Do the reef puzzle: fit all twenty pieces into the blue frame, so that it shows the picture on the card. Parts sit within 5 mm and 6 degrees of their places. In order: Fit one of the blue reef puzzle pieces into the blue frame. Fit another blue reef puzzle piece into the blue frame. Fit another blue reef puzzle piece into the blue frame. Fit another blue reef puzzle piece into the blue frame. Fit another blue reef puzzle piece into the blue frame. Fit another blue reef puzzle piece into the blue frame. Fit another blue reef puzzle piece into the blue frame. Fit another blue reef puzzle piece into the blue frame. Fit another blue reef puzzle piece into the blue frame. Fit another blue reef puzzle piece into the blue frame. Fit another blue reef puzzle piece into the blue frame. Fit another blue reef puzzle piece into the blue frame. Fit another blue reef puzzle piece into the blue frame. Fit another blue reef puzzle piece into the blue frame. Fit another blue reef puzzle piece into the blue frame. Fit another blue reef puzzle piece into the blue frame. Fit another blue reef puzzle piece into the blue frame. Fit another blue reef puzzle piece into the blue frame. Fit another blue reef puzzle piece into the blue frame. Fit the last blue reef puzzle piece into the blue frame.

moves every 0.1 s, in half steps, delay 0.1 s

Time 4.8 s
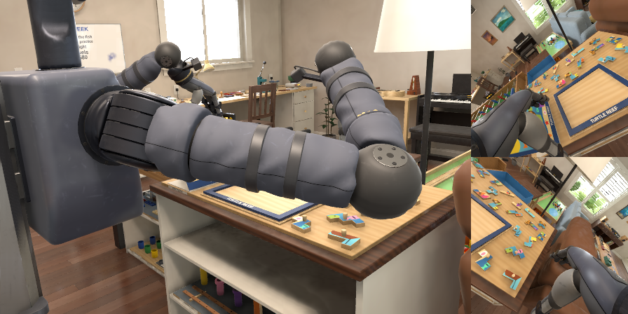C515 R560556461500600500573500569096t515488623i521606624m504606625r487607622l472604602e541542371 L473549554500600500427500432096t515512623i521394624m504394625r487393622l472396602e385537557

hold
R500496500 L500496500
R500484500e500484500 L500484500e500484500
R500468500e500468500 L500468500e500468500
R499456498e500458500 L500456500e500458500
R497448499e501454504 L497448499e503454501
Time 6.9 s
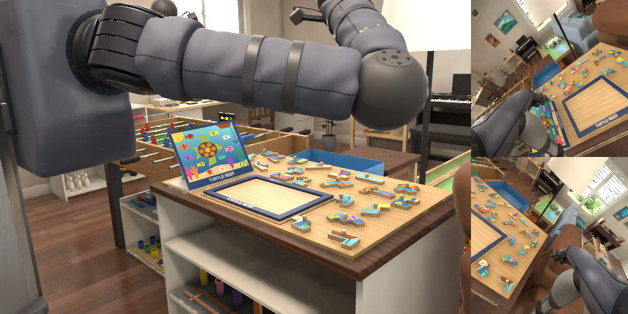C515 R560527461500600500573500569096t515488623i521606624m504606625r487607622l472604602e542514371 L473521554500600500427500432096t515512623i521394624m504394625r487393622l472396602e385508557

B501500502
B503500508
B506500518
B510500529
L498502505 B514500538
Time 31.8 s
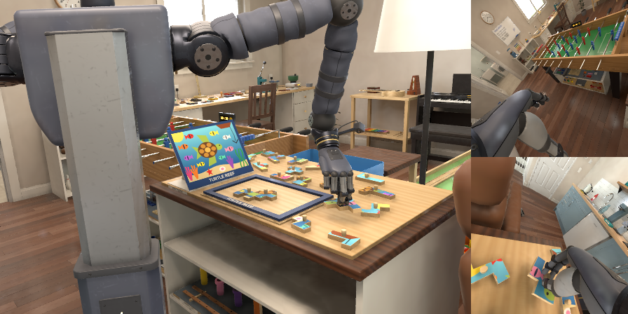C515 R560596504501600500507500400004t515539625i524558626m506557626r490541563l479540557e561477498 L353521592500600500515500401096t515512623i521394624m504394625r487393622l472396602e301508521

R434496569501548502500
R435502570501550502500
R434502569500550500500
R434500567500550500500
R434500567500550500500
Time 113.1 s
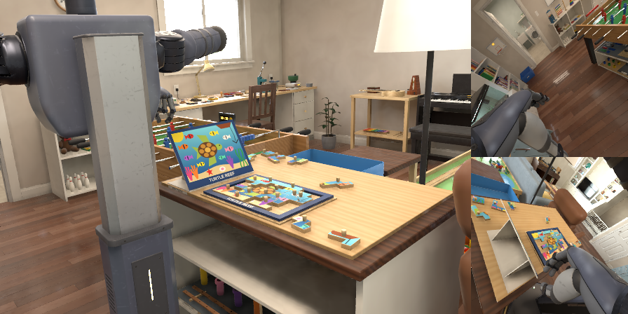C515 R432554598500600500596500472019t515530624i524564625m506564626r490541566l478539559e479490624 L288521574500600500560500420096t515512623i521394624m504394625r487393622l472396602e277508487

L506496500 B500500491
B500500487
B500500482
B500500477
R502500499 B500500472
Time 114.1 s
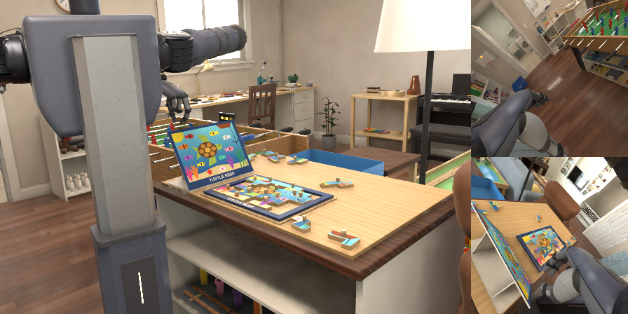C515 R450554592500600500589500455019t515530624i524564625m506564626r490541566l478539559e503490608 L305521596500600500545500411096t515512623i521394624m504394625r487393622l472396602e277508515

B500500446
B500500441
R502500499 B500500438
L503500501 B500500434
B500500431
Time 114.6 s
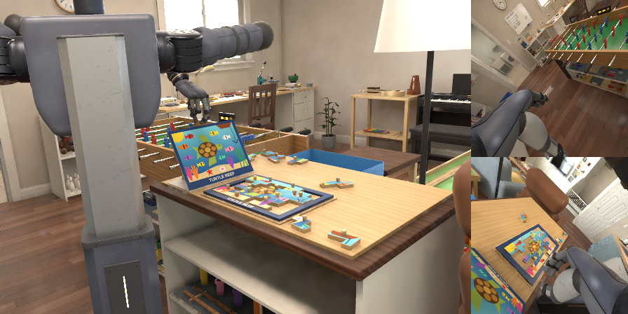C515 R470554582500600500577500436019t515530624i524564625m506564626r490541566l478539559e525490585 L329521617500600500524500403096t515512623i521394624m504394625r487393622l472396602e284508545

B500500428
B500500426
B500500423
B500500421
B499500419
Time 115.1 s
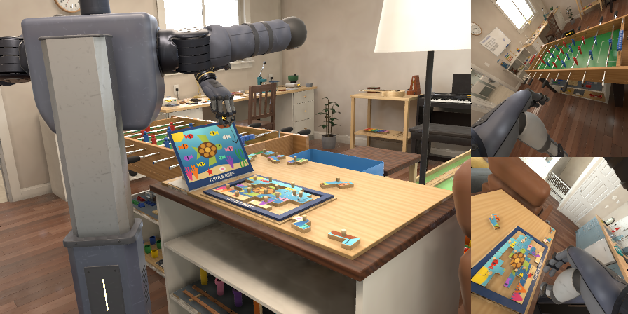C515 R488554566500600500559500419019t515530624i524564625m506564626r490541566l478539559e542490558 L361521635500600500499500400096t515512623i521394624m504394625r487393622l472396602e298508573

B499500417
B500500416
B500500415
B500500414
B500500413
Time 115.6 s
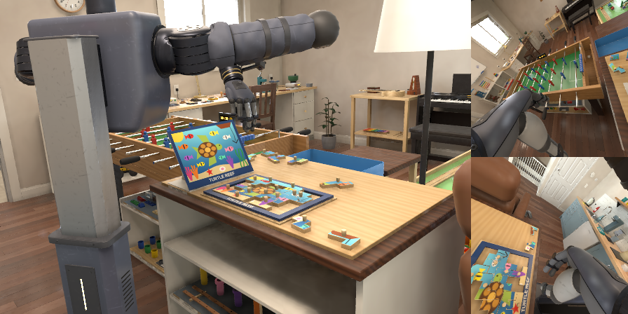C515 R507554536500600500528500404019t515530624i524564625m506564626r490541566l478539559e554490506 L410521645500600500465500406096t515512623i521394624m504394625r487393622l472396602e334508611

B500500413
B500500413
B500500414
B499500415
B499500416
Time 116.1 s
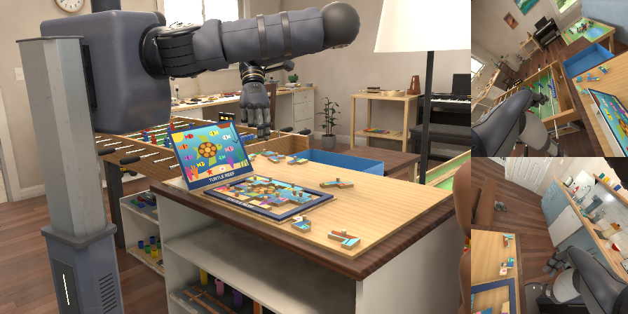C515 R513554507500600500498500400019t515530624i524564625m506564626r490541566l478539559e551490470 L453521640500600500439500420096t515512623i521394624m504394625r487393622l472396602e366508628

B500500417
B500500419
B500500421
B500500423
B500500426
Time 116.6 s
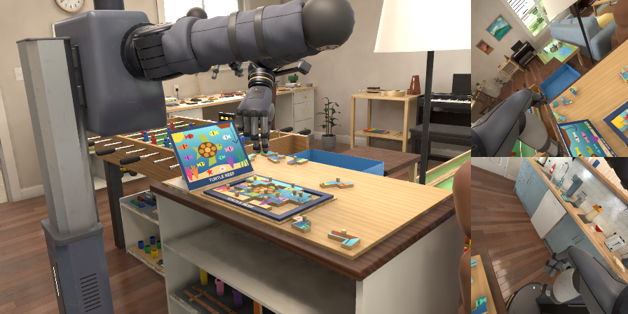C515 R511554476500600500468500405019t515530624i524564625m506564626r490541566l478539559e535490429 L494521621500600500418500443096t515512623i521394624m504394625r487393622l472396602e407508637

B500500429
B500500432
B499500435
B499500438
B500500442
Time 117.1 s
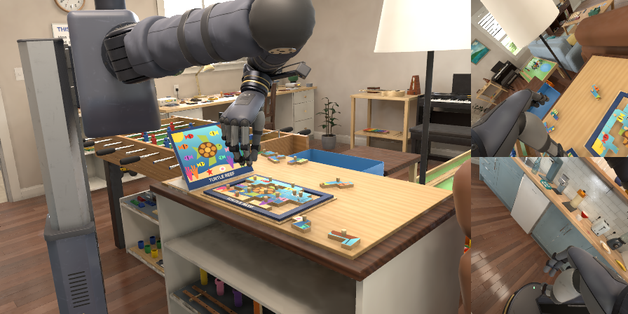C515 R501554452500600500444500417019t515530624i524564625m506564626r490541566l478539559e512490399 L523521595500600500406500467096t515512623i521394624m504394625r487393622l472396602e444508633

B500500447
L499500503 B500500451
B500500455
B500500459
B500500464
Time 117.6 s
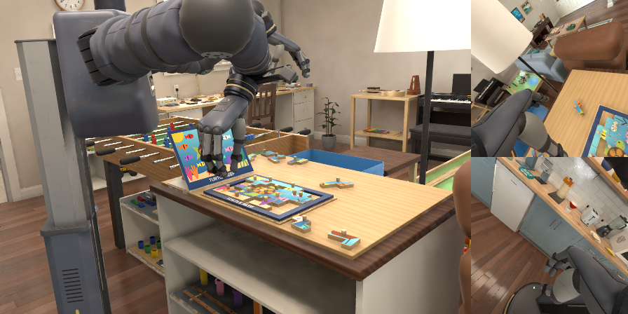C515 R490554435500600500429500430019t515530624i524564625m506564626r490541566l478539559e490490382 L540521572500600500401500486096t515512623i521394624m504394625r487393622l472396602e470508625

B500500469
B500500474
R501500502 B500500479
L499500503 B500500484
R501500502 B500500489
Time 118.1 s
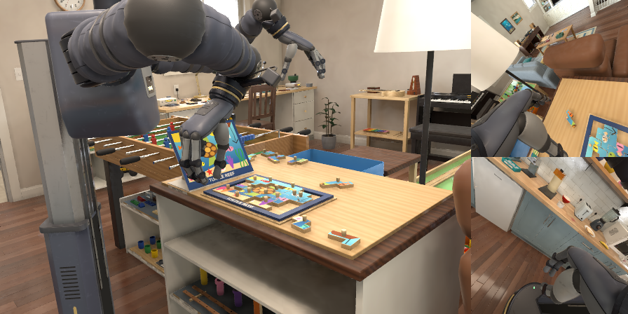C515 R482554427500600500421500438019t515530624i524564625m506564626r490541566l478539559e477490374 L547521557500600500400500497096t515512623i521394624m504394625r487393622l472396602e484508618

L499500503 B500500493
hold
hold
hold
hold
Li501500500r500507501l500501501
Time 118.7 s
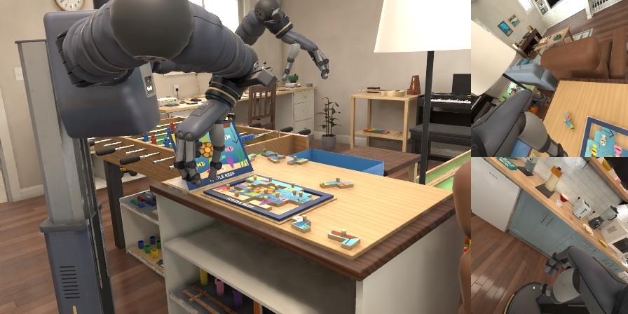C515 R481554426500600500420500440019t515530624i524564625m506564626r490541566l478539559e474490372 L549521554500600500400500500096t515512623i521394624m504394625r487393622l472396602e486508616

Li502500500m501500500r500533498l502518507
Lm502500500r501561474l505549500
Li502500500r502554453l507562474
Lr500529451l504542454
Ll502515462
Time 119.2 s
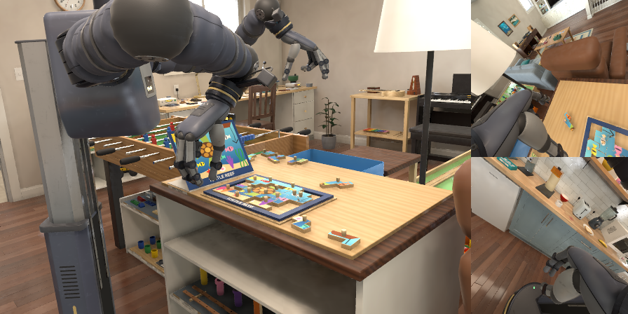C515 R481554426500600500420500440019t515530624i524564625m506564626r490541566l478539559e474490372 L549521554500600500400500499096t515512623i524395624m506394625r489459578l478461580e486508616

Lr501501489
Lr501500496
L497504514t500493501i500510501m500508500l500500496
L493514542500498500500t500488501i500515501m500512500r500500499
L487524572t500488501i500513500m500512500
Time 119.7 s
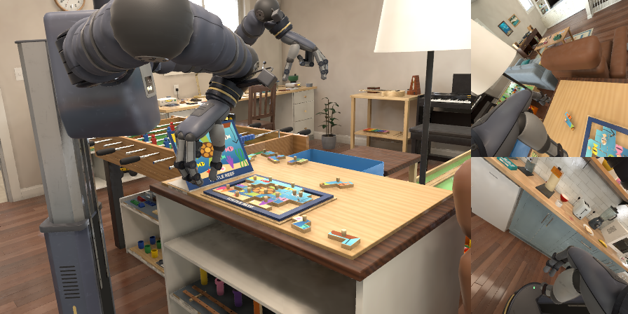C515 R481554426500600500420500440019t515530624i524564625m506564626r490541566l478539559e474490372 L548522557500600500400500499093t515508624i524401626m506398625r490460566l479461561e485508617

L481534595500496500500t500487500i500511500m500512500
L478542609500496500500t500487500i500512500m500512500
L477546612500496500500t500487500i500512500m500512500
L478548609500496500500t500488500i500512500m500512500
L480548609500494500500t500489500i500512500m500512500
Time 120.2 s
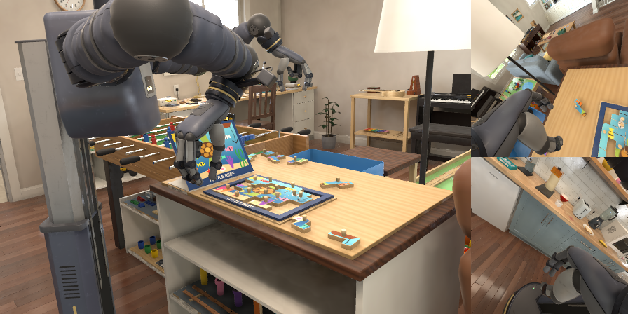C515 R481554426500600500420500440019t515530624i524564625m506564626r490541566l478539559e474490372 L543534587500600500400500495049t515486624i524423625m506420625r490460566l478461560e457508633

L480550609500494500500t500491500i500512500m500512500
L480550609500496500500t500491500i500506500m500512500
L480552609500496500500t500490500i500505500m500505500
L478556609500494500500t500497500i500503500m500505500
L478556608t500496500
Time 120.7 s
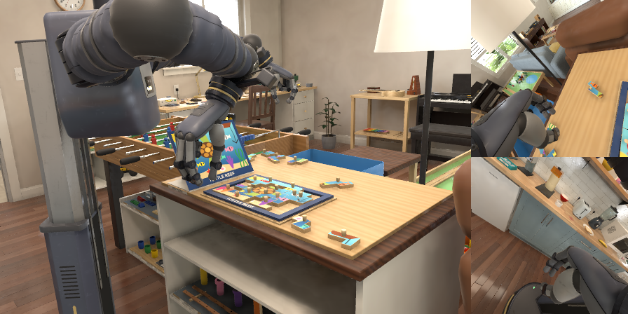C515 R481554426500600500420500440019t515530624i524564625m506564626r490541566l478539559e474490372 L537548616500600500400499491023t515472625i524435626m506434625r490460566l478461560e436499638

L479556605500496500500t500497499i499503499m500503499
L481558604502494499500t500498500i500501500m500501500
L483560603t500497499i500502499m500502499l501500499
L483562603500496500500t500493498i500503499m500504499r500500497l501499498
L481564604500496500500t500500501i500499500m501500500r500500499l500499500
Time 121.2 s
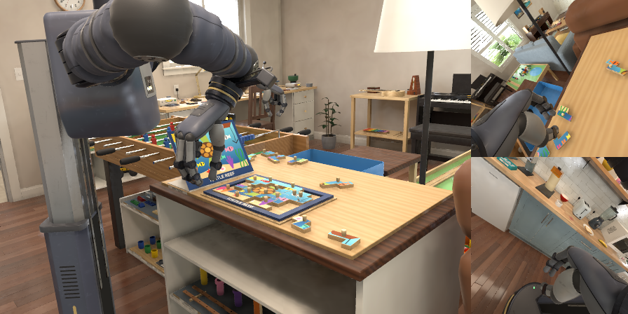C515 R481554426500600500420500440019t515530624i524564625m506564626r490541566l478539559e474490372 L533562642500600500401500487017t515469624i524438625m506437625r490460566l479461560e431495638

L481568600500496500500t500502501r500500501
L481568600502496499500l500500501
L482570597502496499500r500500501
L481572595500496500500
L484578590500496500500
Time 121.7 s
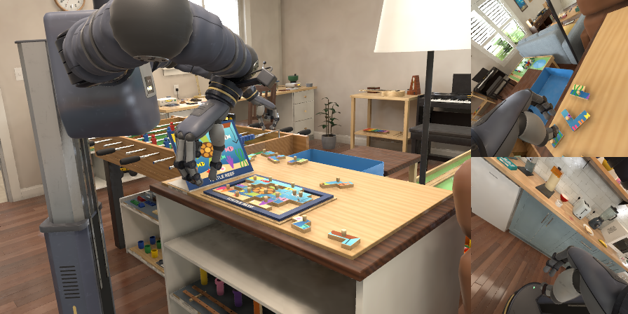C515 R481554426500600500420500440019t515530624i524564625m506564626r490541566l478539559e474490372 L527583672500600499401499483018t515470624i524437625m507437625r490460566l479461560e438504638

L486582580502496499500e554566485
L490580562
L496568538
R499500498 L496552517
L498524507
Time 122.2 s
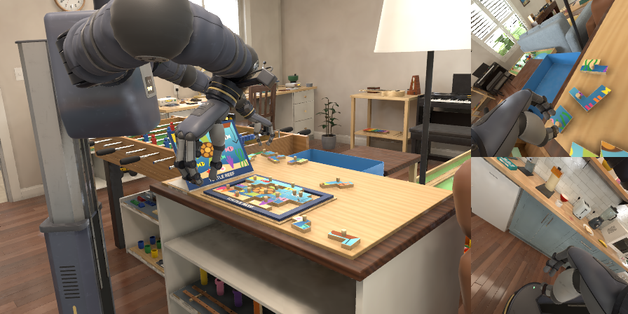C515 R481554426500600500420500440019t515530624i524564625m506564626r490541566l478539559e474490372 L525603686500600499402500481018t515470624i524437625m507437625r490460566l479461560e452522632

hold
L496498501
R500500500
L500500500500498500500
hold
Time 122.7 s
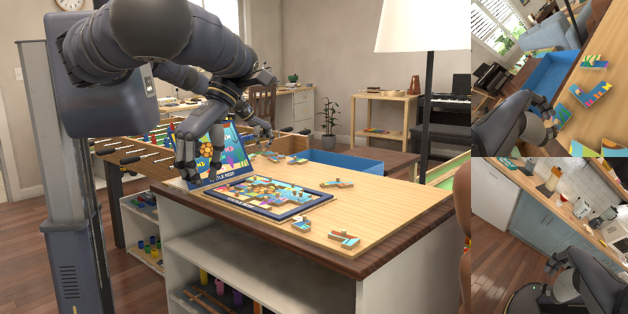C515 R481554426500600500420500440019t515530624i524564625m506564626r490541566l478539559e474490372 L525603687500600500402500481018t515470624i524437625m507437625r490460566l479461560e452522632

hold
L499514498
L500526496t500495500i500503500m500504500
L500526496i500504500
L500516500t500495500i500504500m500505500
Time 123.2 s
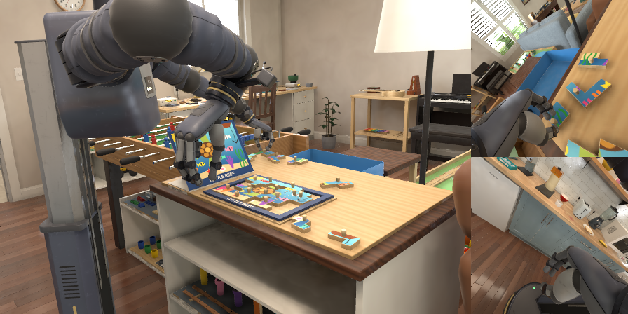C515 R481554426500600500420500440019t515530624i524564625m506564626r490541566l478539559e474490372 L525607686500600500402500480014t515468624i524438625m507439625r490460566l479461560e454525631

Lt500495500i500504500m500505500
Lt500495500i500504500m500505500
L500500500t500501500i500504500m499505500
Lt500498499i500501500m499501499
Lt500495498m500501499r500500499l500500499
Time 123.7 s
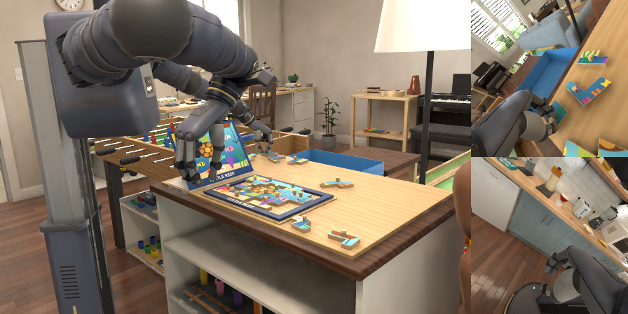C515 R481554426500600500420500440019t515530624i524564625m506564626r490541566l478539559e474490372 L525608686500600500402500480006t515465625i524443626m506445626r490460566l479461560e455526629

Lr500500498l500500498
Lt500495499r500500497
L500482500r500499498l501500498
L504452499
L502440484
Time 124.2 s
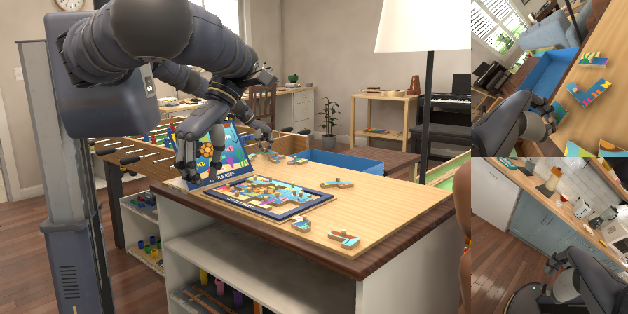C515 R481554426500600500420500440019t515530624i524564625m506564626r490541566l478539559e474490372 L525606686500600500402500481005t515463625i524442626m507444626r490460563l479461557e454525630

L500452455t500497499i499502499m499502499
L498466434500498500500
L502476418
L504488402497496499500
L503498393497496499500
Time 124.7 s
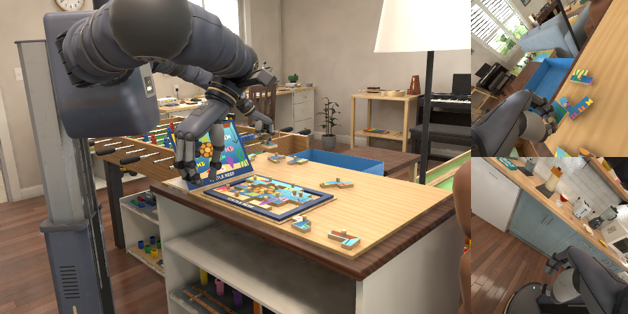C515 R481554426500600500420500440019t515530624i524564625m506564626r490541566l478539559e474490372 L525595668500600500402500479005t515463624i524442625m506444625r490459563l479461557e439506637

L504498395498496501500
L503498398498496501500
L502500394500496500500
L503502387500496500500
L505500382500494500500
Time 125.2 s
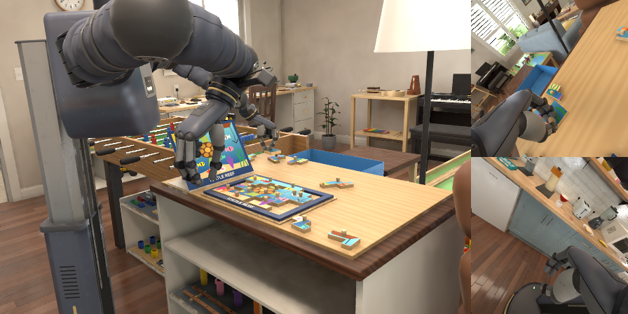C515 R481554426500600500420500440019t515530624i524564625m506564626r490541566l478539559e474490372 L526595639500600500403500475005t515463624i524442625m506444625r490459563l479461557e436502638

L504500378
L504498378499496498500
L504500378497494499500
L504500378498494501500e539538491
L503500376e548546486
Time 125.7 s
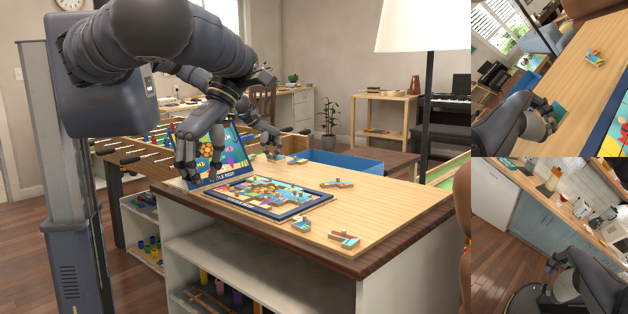C515 R481554426500600500420500440019t515530624i524564625m506564626r490541566l478539559e474490372 L526595606500600500404500471005t515463624i524442625m506444625r490459563l479461557e442510637

L506498377500496500500e555552481
L503502376
L505500376500496500500
L503500376500496500500
L501500377500496500500
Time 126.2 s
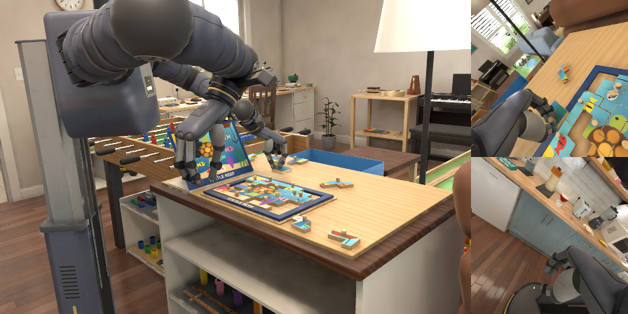C515 R481554426500600500420500440019t515530624i524564625m506564626r490541566l478539559e474490372 L528595572501600500406501467005t515463624i524442625m506444625r490459563l479461557e458527628

L502502379501494502500e577568433
L504502378e579564422
L504500378500496500500e573562411
R500500500 L502504383500496500500e564556406
L503508392500496500500e554546408
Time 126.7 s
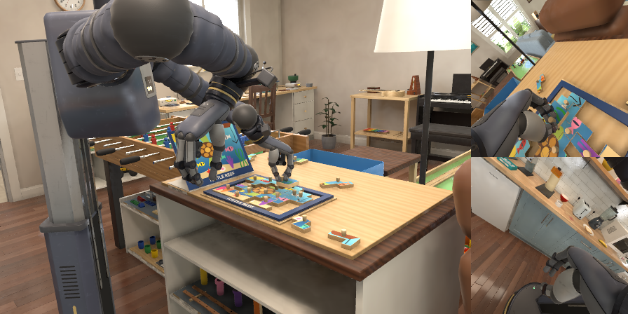C515 R481554426500600500420500440019t515530624i524564625m506564626r490541566l478539559e474490372 L528595539500600500407500463005t515463624i524442625m506444625r490459563l479461557e477544606

L502518422
L499534460
L499532487
hold
hold
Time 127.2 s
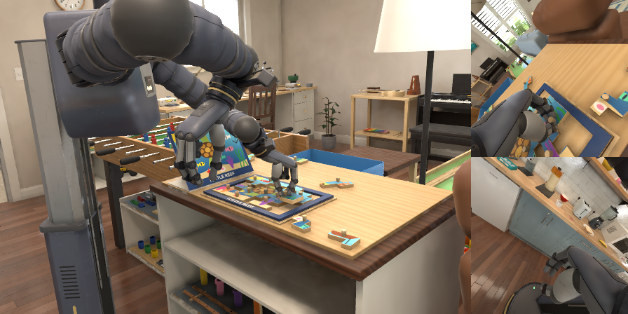C515 R481554426500600500420500440019t515530624i524564625m506564626r490541566l478539559e474490372 L528601528500600500407500462005t515463624i524442625m506444625r490459563l479461557e481550596

L500500500
hold
L497502497
L494504496501502497500
L492506497500504496500
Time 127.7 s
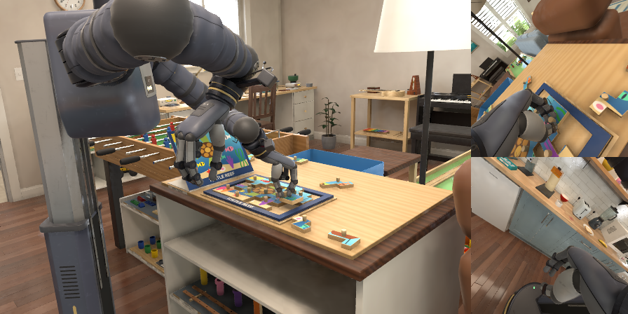C515 R481554426500600500420500440019t515530624i524564625m506564626r490541566l478539559e474490372 L528602527501600500407501463005t515463624i524442625m506444625r490459563l479461557e481550596

L493508498501504497500
L496510501
L500510500
L501510502
L501512502
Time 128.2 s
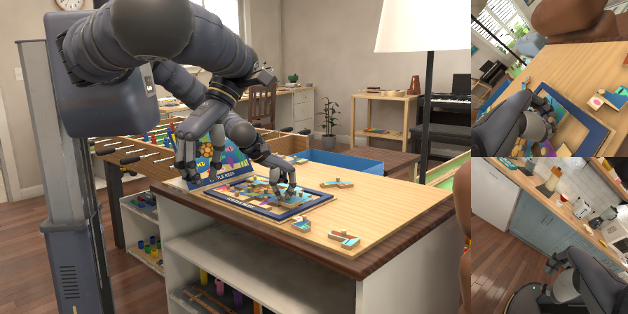C515 R481554426500600500420500440019t515530624i524564625m506564626r490541566l478539559e474490372 L527604527502600501407502464005t515463624i524442625m506444625r490459563l479461557e480551596

L501512502t499497499
L501510502
L501508502
hold
hold
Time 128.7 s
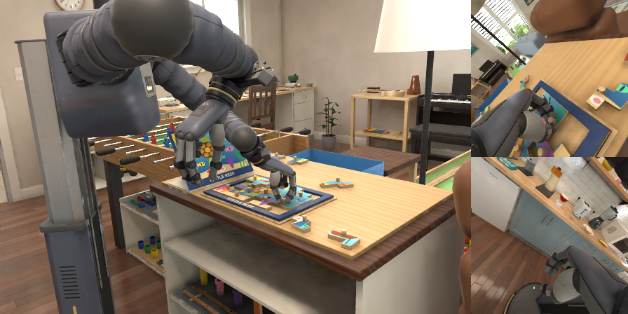C515 R481554426500600500420500440019t515530624i524564625m506564626r490541566l478539559e474490372 L527607528502600501407502464005t515463624i524442625m506444625r490459563l479461557e479552596

L500500500
L500498500t500499500i500501500m500501500
Lt500501500i500499500m500499500
L500494500t500502500i500498500m500498500
L500484500t500503500i500497500m500497500
L503474497t500504500i500496500m500496500
L512468480500508500500t500505500m500495500r500500501l500500501e523486493
L521468462500518500500r500500502l500500502
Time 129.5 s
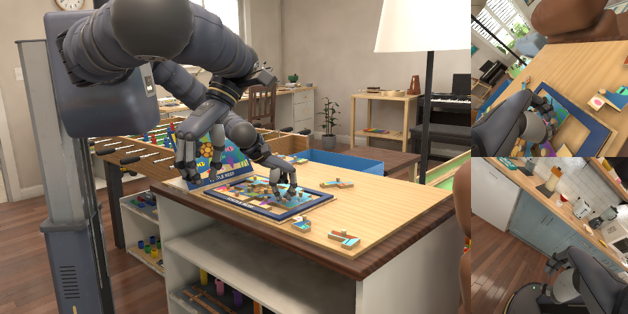C515 R481554426500600500420500440019t515530624i524564625m506564626r490541566l478539559e474490372 L528603527502600501407502464012t515467625i524439625m506441625r490459563l479461557e480551596

L535478437500530500500i500499500
L545492422501536502500i500499500r500500502
L548498415501540502500
L548500415498540501500e539482451
L549500416498540501500e539478451
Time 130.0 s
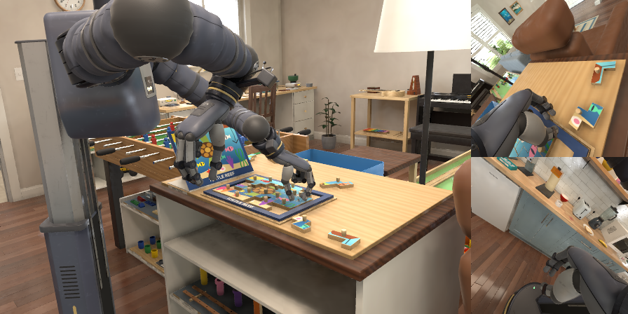C515 R481554426500600500420500440019t515530624i524564625m506564626r490541566l478539559e474490372 L537599510501600501400501491018t514470624i524437625m506437625r490459566l479461559e490548586

L549498416498540501500l500500501e536480445
L548498415500540500500e533482442
L548500415500540500500e532480438
L546504420498538501500
L543506428498536501500
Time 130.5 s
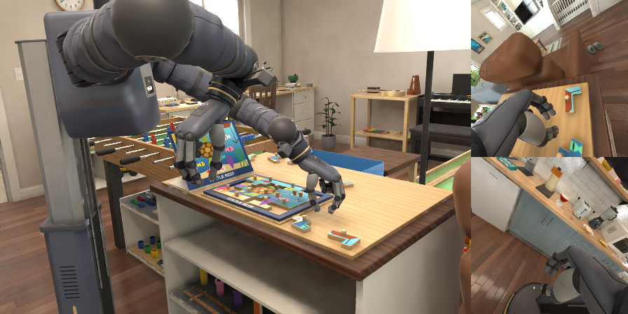C515 R481554426500600500420500440019t515530624i524564625m506564626r490541566l478539559e474490372 L550599487500600501404500529018t514470624i524437625m506437625r490459566l479461560e500543570

L532518445499526498500
L520528464499516498500
L509522484
hold
hold
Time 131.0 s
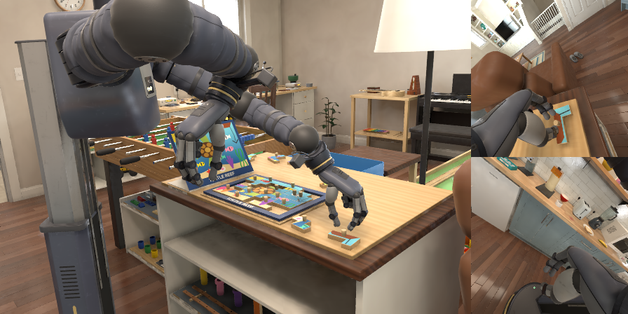C515 R481554426500600500420500440019t515530624i524564625m506564626r490541566l478539559e474490372 L558603474500600501412500548018t515470624i524437625m506437625r490459566l479461560e502541558

hold
L499514503
L497526503t500495500i500504500m500504500
L498524501500502500500i500505500m500505500
L500516500t500495500i500505500m500505500
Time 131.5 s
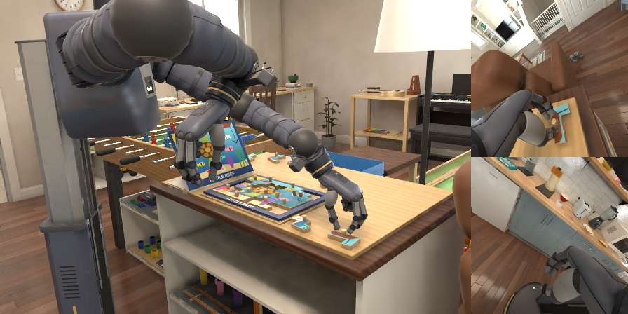C515 R481554426500600500420500440019t515530624i524564625m506564626r490541566l478539559e474490372 L557607474500600500412500548014t515468625i524439625m506439625r490459566l479461560e501543557

L500508500t500495500i500505500m500505500
Lt500495500i500505500m500505500
Lt501494500i500505500m500505500
Lt501497499i500502499m500501499
L500498500i499501499r500500498l500500498
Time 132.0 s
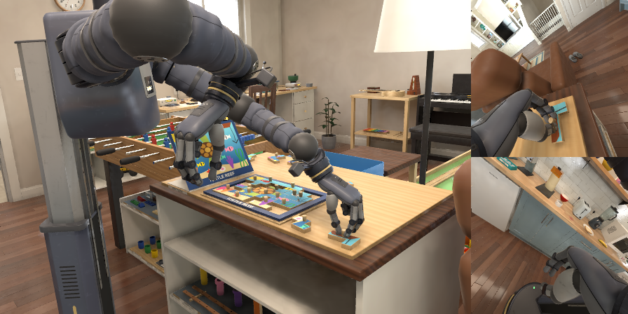C515 R481554426500600500420500440019t515530624i524564625m506564626r490541566l478539559e474490372 L557608474500600500413500548005t514464625i524444626m506445626r490459566l479461560e501543557

R500500500 L500472500
L501442508t501497499r500500498e515472522
L497436542r500500498l501500499e513468555
L492450578500502500500e502476587
L490472605500504500500e488484606
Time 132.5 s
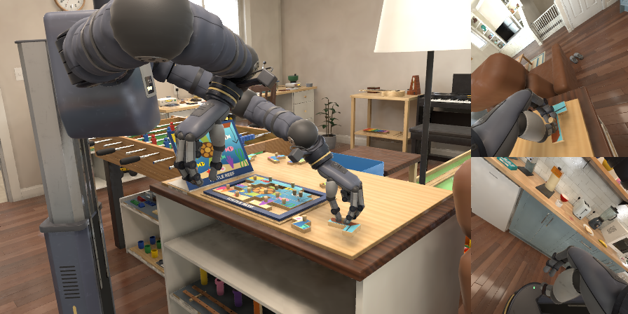C515 R481554425500600500420500440019t515530624i524564625m506564626r490541566l478539559e474490372 L557597480501600500413500548005t515464625i524443626m506444625r490459563l479461558e503538568

L490490618501506502500e477486610
L490498622499506503500e467484607
L489500620e461480603
L488500618500504500500
L488500618500506500500
